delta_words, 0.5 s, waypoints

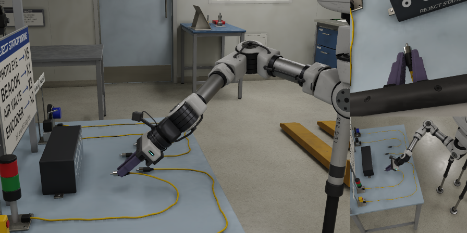R -146 492 1063, -75 66 -5, -7 0 100, 13. Base. Camera 549, 0 30 95, 100 0 0

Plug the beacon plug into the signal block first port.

R left 72 up 2 away 13 ccw 4 close 12 B500500500
